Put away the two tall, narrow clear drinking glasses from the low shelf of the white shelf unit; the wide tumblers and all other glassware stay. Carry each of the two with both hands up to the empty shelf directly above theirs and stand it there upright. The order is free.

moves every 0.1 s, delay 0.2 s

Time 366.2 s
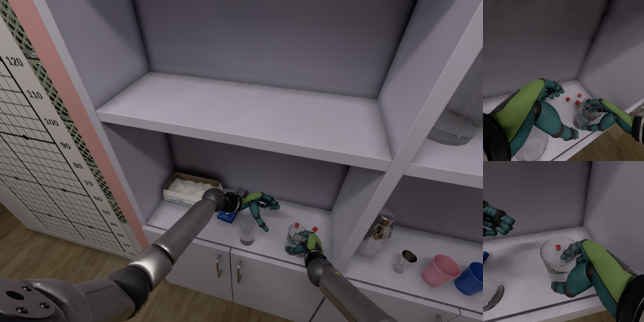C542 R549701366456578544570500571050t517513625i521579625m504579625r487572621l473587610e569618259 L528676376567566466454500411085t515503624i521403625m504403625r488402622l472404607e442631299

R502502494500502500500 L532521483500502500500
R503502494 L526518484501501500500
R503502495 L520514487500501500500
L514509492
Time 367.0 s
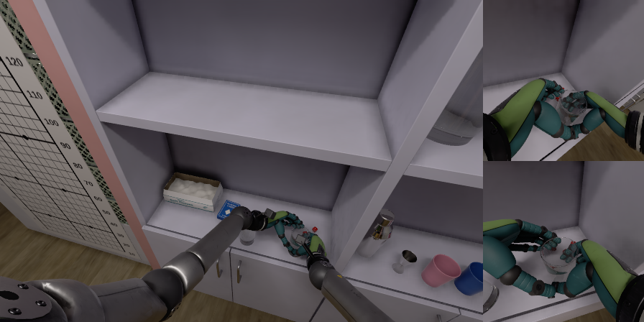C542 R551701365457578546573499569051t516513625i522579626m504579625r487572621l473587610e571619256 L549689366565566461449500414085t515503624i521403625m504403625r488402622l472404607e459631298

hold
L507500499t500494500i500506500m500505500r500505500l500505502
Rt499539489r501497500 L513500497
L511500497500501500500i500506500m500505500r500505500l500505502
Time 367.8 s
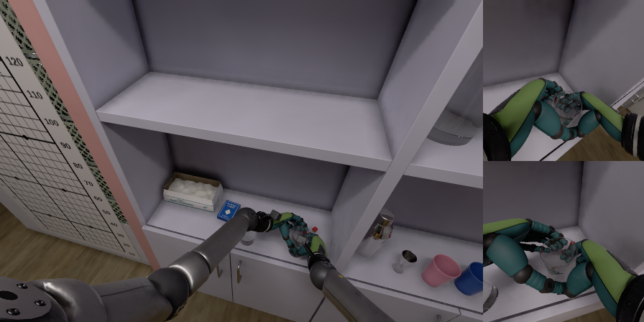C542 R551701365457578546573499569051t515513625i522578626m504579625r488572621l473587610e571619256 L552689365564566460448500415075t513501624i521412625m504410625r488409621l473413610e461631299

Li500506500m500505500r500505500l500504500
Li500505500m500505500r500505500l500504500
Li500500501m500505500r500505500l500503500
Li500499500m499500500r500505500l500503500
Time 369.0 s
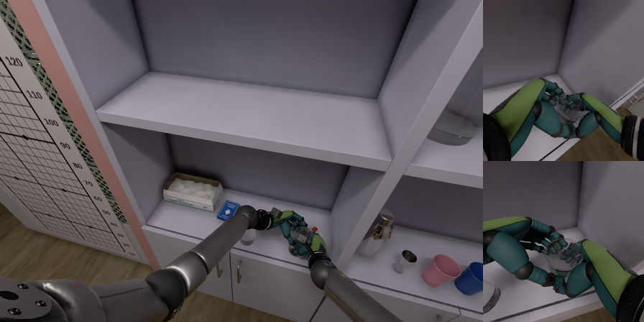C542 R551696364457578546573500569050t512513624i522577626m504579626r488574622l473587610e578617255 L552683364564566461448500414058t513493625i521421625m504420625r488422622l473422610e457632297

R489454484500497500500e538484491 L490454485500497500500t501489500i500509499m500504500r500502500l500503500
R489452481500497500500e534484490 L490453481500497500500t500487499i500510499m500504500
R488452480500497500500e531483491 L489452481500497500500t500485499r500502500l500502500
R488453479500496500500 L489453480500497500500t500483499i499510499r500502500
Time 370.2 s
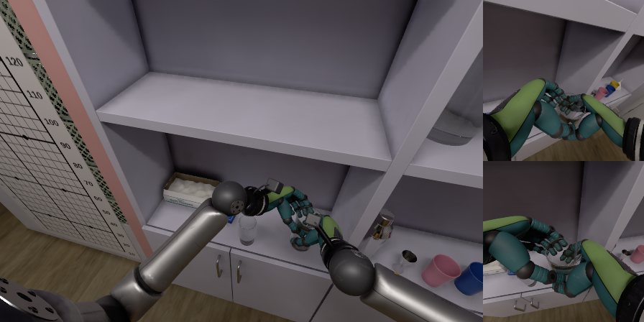C542 R539636338454578542566499575049t515514625i521577626m504579626r488575622l473587610e612596245 L541623337568566468457500410054t513493624i521423625m504424625r488430621l472426609e436635288

R499450481500501500500e511479501 L502450484t501472496i499515497m501505499r500501500
R500450484500502500500e509478504 L503450486500502500500
R501448486500502501500e507476507 L504448488500503499500t501470496i499516497r500502500
R502447490500503500500e505474510 L505447493500504499500t501469495r500501500
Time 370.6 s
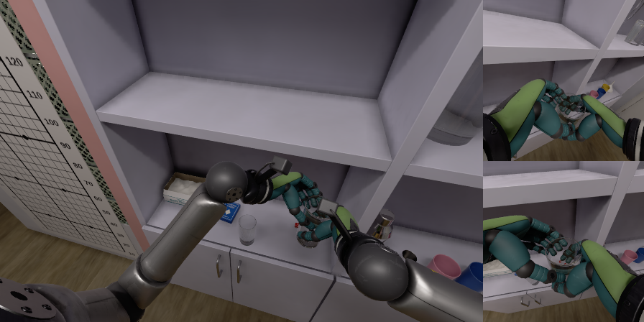C542 R539615329454578543567499574049t516514625i520577626m504579626r488575622l473587610e617587245 L540602329567566466456499410053t513492624i521423625m504424625r488431621l472426609e442632297

R503447495500504500500e502473514 L506446498501504499500
R503447502500505500500t502538489r501495499e498472517 L506446504501505499500t501467495i500518497m500506499r500499501
R503447508500506500500e495471520 L507446510500506499500t501466494i500518496
R503450516500507500500e491471523 L507448519500507500500t502465494i500519496m500507499
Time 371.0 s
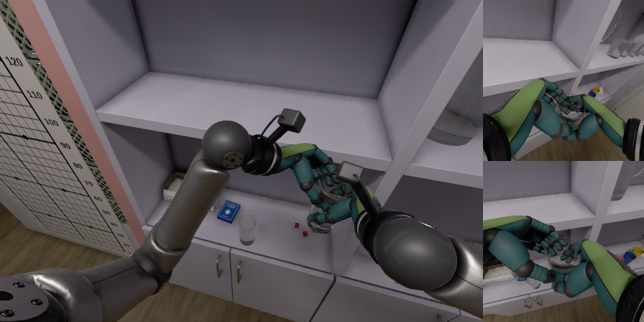C542 R541595327456578545571499571049t516514625i520577626m504579626r488574622l473587610e618579248 L542582326566566463451500413053t513492624i521423625m504424625r488431621l472426609e452626308

R504453523500507501500e488471524 L507451525501508499500t502464493i499520495m500507498r500499500e513456539
R504456530500508501500e485472524 L507455532501508498500t502462493m500508498r500498500e506456535
R504461536500509500500 L507460538500509499500
R505467542500509500500t501538489 L507466543500509499500t503460492i500522495m501508498r500501500
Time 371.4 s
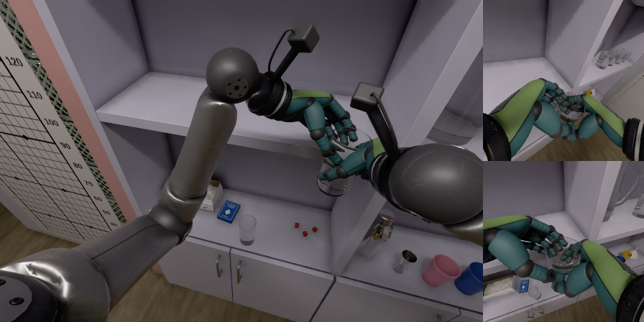C542 R543572336462578549579500562049t516514625i520577626m504579626r488575622l473587610e614563259 L545559336560566455441499419053t513492624i521423625m504424625r488429622l472426609e463605329

R505473546500510500500 L507472546501509498500t503460491r500504499
R505481549500510500500e474482524 L507480549501510498500
R505490550500510501500e474486522 L507489549501510499500r500499500
R505502545501509501500e476494518 L507502543501508499500
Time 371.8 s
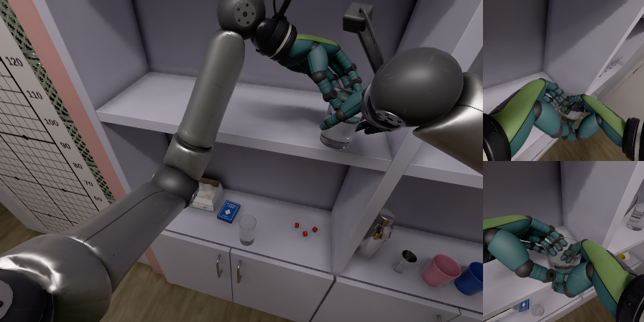C542 R546560352468578553585499552049t516514625i520577626m504579626r488575621l473587610e607557267 L547548352554566448431499427053t513491624i521423626m504424625r488431621l472426609e466593335

R503513538501507500500 L505512535501506498500
R502520526501505500500t500538489i500479495 L503519524500504498500t501461491i499523494m500509497r500501500
R501523516 L502522514500502499500
R501521509500501501500 L502520506501501500500
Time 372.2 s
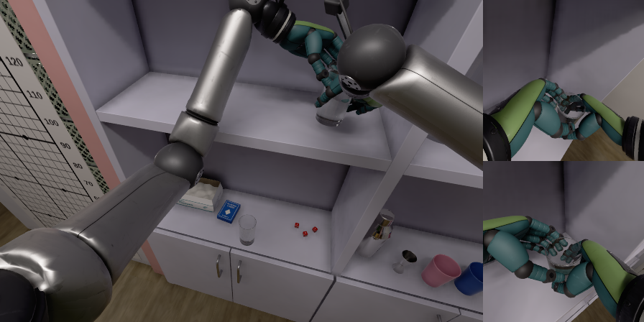C542 R548564370475578557591499541049t516514625i521577625m504579626r488575621l473587610e596554276 L550551370548565442423499436053t513490624i521422626m504424625r488430621l472426609e469583339

R500516505500501501500 L501516503
R500511502 L500511500
R500507501 L500507499
R500504501 L501504499
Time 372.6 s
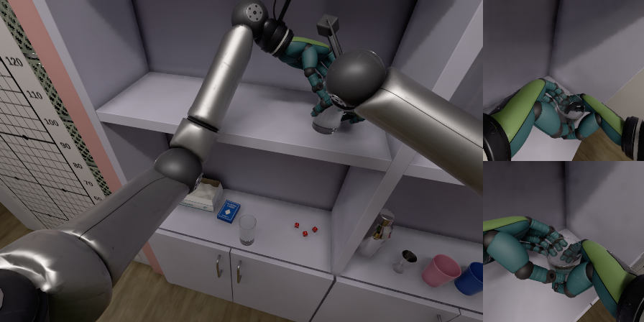C542 R549571373475578558592500540049t515514625i521577625m504579625r488575621l473587610e595558276 L550558373547566442423499437053t513490624i521422625m504423625r487430621l472426609e469586338

hold
L501503500
hold
Rt499529493i499484497m501490498r500496500 Lt501470495i500518497m501507499
Rt499510499i499495499m500496499r500499500 Lt500490500i500506500m500503500r500501500
Rt500499500i500501500m500501500r500501500 Lt500501500i500499500m500499500r500499500l500499500
Rt500499500i500501500m500501500l500501500 Lr500498500l500498500
Rt500499500i500502500m500502500r500502500l500502499 Lt500501500i500498500m500498500r500497500l500497500
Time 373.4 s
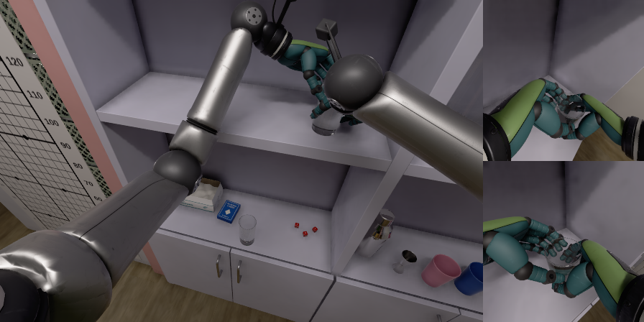C542 R549571373476578558592499540051t515513625i521577625m504579625r488575622l473587610e595559277 L550559373548566442423500437054t513492624i522422626m504423625r488430621l472426609e468586338

Rt500499500i500502500m500502500r500503500l500503499 Lt500501500i500497500m500497500r500497500l500497500
Rt500495500i500506500m500506500r500507500l500506498 Lt500504500i500494500m500494500r500493500l500493500
Rt500490499i500510500m500510500r500512500l499510496 Lt502508500i500490500m500489501r500482500l501488500
Rt500485499i500514500m500514500r500515500l499513494 Lt503513500i500486500m500485501r500480500l500484498
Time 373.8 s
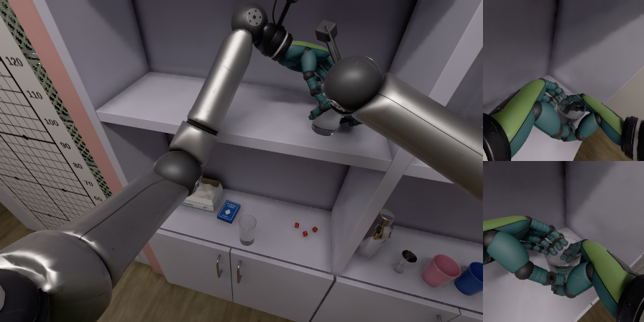C542 R548572373475578557592500540056t515510624i522580625m504582625r488578622l473590609e595559276 L550559373547566442423500437059t512493624i521419626m504421625r487427621l472423610e468587338

Rt500485499i499511500m500511500r500513500 Lt504513499r500483500
Rt501490500m500505500 Lt504512499l500492497
Rt502495500l500502499 Lt505511498
R501499501t503501501i500501500l500499500 Lt505511498
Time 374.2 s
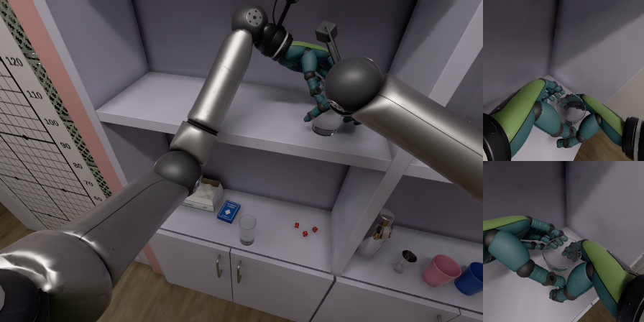C542 R548572373475578558592500540087t513493623i521595626m504596626r488595622l472603603e595559276 L550559373547566442422500437079t513499625i521405626m504405626r487405622l472407608e468586338

R503497497499503500500t503505501l500498501 L496497502
R505494491499505500500t504507502l500497501 L492494507500498500500t506511498
R506490485499506500500t502507501l501496502e505492497 L486490514500496500500t503505499m500499500
R506487480500507500500t500505501l501496502e506490496 L480487519500496500500t498496501
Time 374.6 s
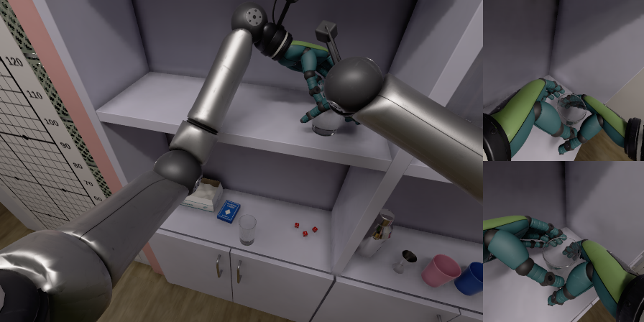C542 R549571371476578558592500538090t515492624i521596626m504597626r488596622l472602603e595559276 L549558374547566442422500437088t516507624i521404626m504405626r487404622l473403606e468585338

R505484475500508500500t499503500l500497502e507490496 L475484523500496500500t497493502
R504483473500507500500l500496502e508485495 L473483524500496500500t497494501
R504485475499506500500l500499501e509478493 L476485522500497500500
R503488480499504500500e508477493 L482487516500498499500
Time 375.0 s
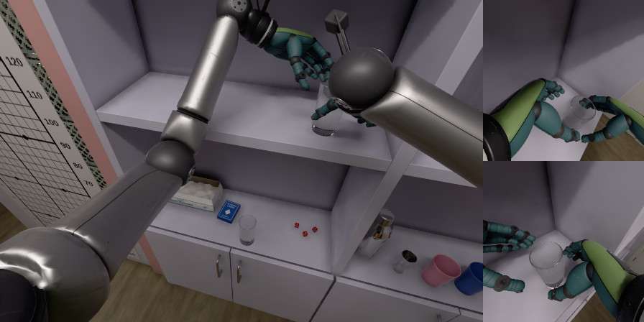C542 R551566364482578560596500529084t516497624i521596626m504597626r488596622l472598605e598556275 L542554381550566444426500433087t516506624i521404626m504404626r487404622l473403606e465581341

R502493489e505486495 L490493509
hold
hold
hold
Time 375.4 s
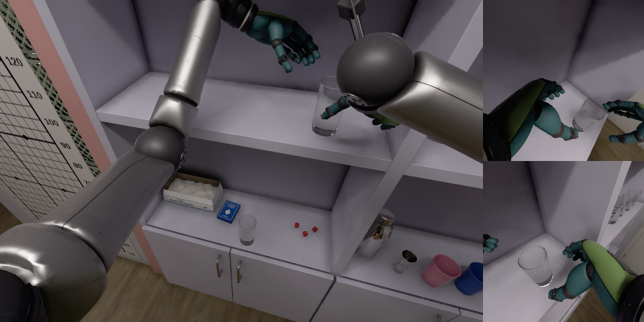C542 R553561355485578561597500523084t516497624i521596626m504597626r488596622l472597606e601548272 L534548389553565446428500430084t515503624i521404626m504404626r487404622l473403606e461575343

R496501495498498501500e503494497 L496500491501496500500
R492502489497496503500e506489494 L492500481503492499500
R490503484496493505500e509495492 L489500469504488499500
R491505481495491506500e512504491 L489501459504486499500
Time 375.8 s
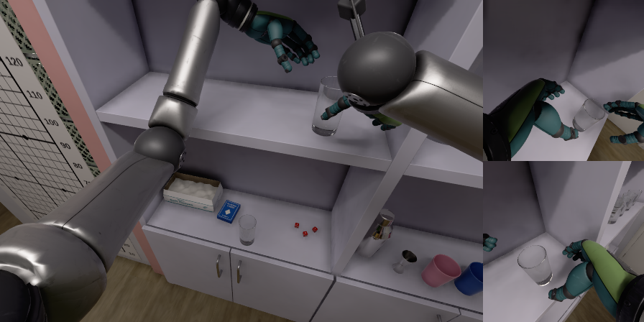C542 R551561354483579559597501525084t516497624i521596626m504597626r488596622l472597606e602545271 L533548386555566449431501428084t515503624i521404626m504404626r487404622l473403606e458580342

R493509477494489507500e515510488 L490505449505484500500
R495513473494488507500 L490510441506482501500
R497518473495487507500 L493517438506481502500e485532482
R499522474497487507500 L496525440506482504500e489529482
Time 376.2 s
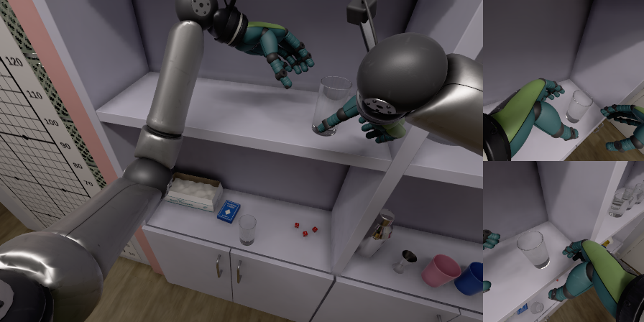C542 R547564344468581550592513538084t516497624i521596626m504596626r488596622l472597606e609549265 L529550368565568467449508414084t515503624i521404626m504404626r487404622l473403606e449596335

R501528478498487506500 L498535448505485506500
R500531482499487506500e518533476 L499543457504487509500e482515488
R499535487501488506500e514536476 L500551466504490512500e476508491
R499536492502489505500 L499556475503494514500e479509490
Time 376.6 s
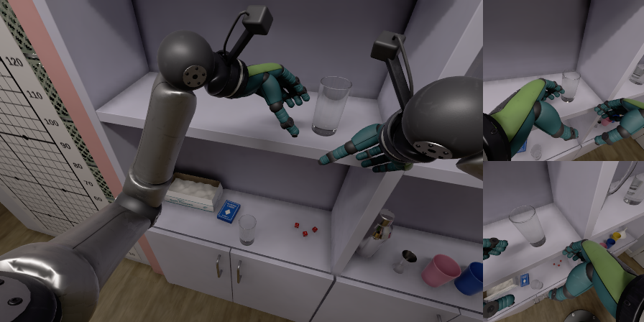C542 R546573335454579540582522552084t516497624i521596626m504596626r488596622l472597606e616557258 L526560347568573489469514406084t515503624i521404626m504404626r487404622l473403606e445605330

R498538496502490504500 L499559484501496515500
R497539498503491504500 L499560492500497514500
R496540500504491503500 L497562500500498511500
R496540501504492502500 L496562506499498507500
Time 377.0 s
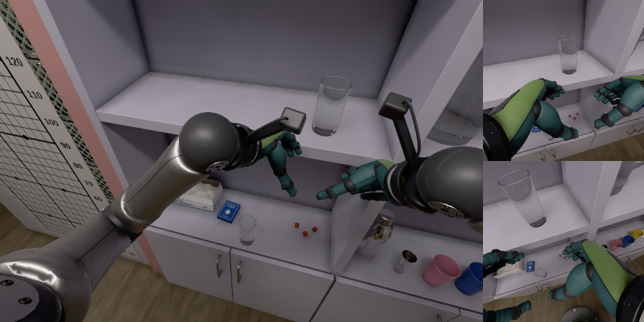C542 R545591330441574532569526568084t516497624i521596626m504596626r488596622l472597606e621574245 L525588335551586500478513403084t515503624i521404626m504404626r487404622l473403606e434612322

R496541503504494502500e499523485 L493562513
R496541504504495501500e498522488 L491561519500498499500e462513465
R495541505504495501500e495522490 L485559522501498496500
R495541507504495500500e493522492 L481556524501499495500
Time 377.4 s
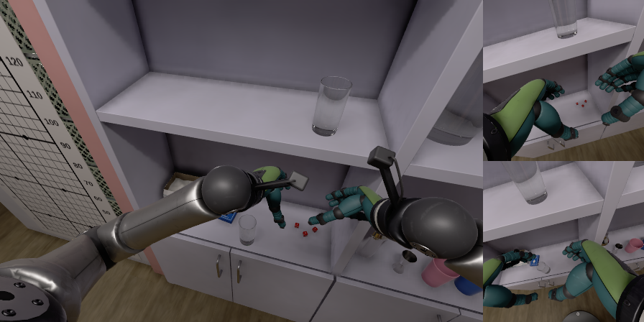C542 R543608331435570530560524576084t515497624i521596626m504596626r488596622l472597606e621585239 L523615338544590500480510403084t515503624i521404626m504404626r487404622l473403606e420619309

R495542509505496500500e491522495 L477554525501499495500
R495542511505497500500 L473553525501499494500
R497543513505498500500 L470551525501499494500
R498547516504499499500 L468550525499499495500
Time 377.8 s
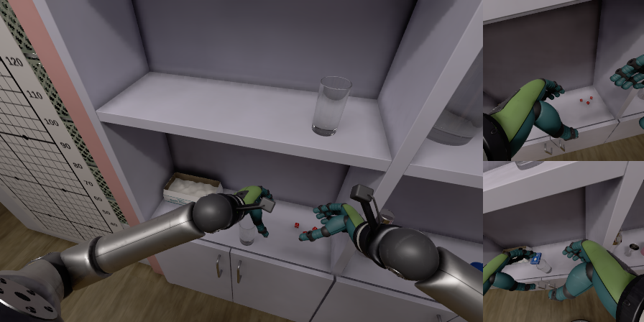C542 R541624334433568529555519581084t515497624i521596626m504596626r488596622l472597606e619592237 L517636347549587501482511402084t515503624i521404626m504404626r487404622l473403606e407618300

R499549519504500499500e481525503 L468548526497498495500
R500551522505501499500e478525505 L467548528496496495500
R502552525506502498500e473527506 L469547528495494494500
R504553528505503498500e468528508 L470546528494493494500
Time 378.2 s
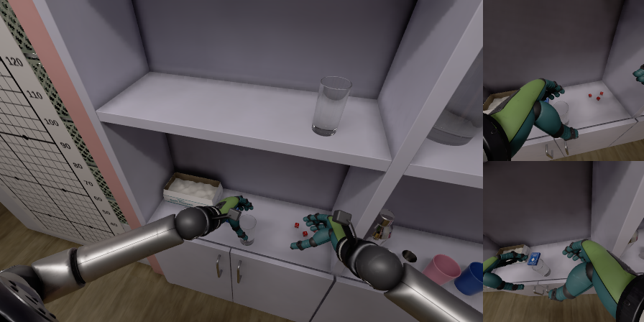C542 R540644341433567532553514584084t515497624i521596626m504596626r488596622l472597606e612603237 L504658358556583500484511402084t515503624i521404626m504404626r487404622l473403606e398615293

R505548527504504497500e467525509 L473541526495493494500
R506543524504504496500 L475535523496493494500
R506533519503504497500 L480528516497494495500
R506525515502504497500 L484522512498495496500
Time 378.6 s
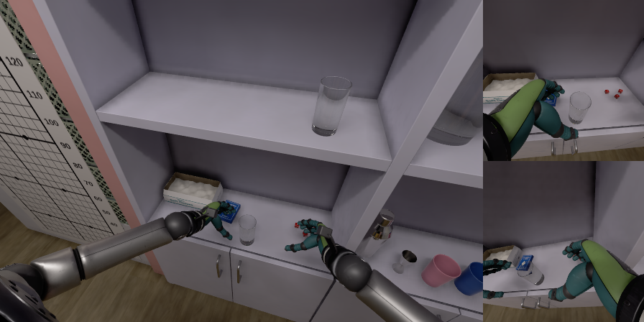C542 R542669354436566539556505583084t515497624i521596626m504596626r488596622l472597606e596616242 L490680372564577499495503400084t515503624i521404626m504404626r487404622l473403606e399615295

R505518511 L487516508499496497500
R503512507501502498500e490503506 L491511505500498498500
R502505503 L496505502
hold
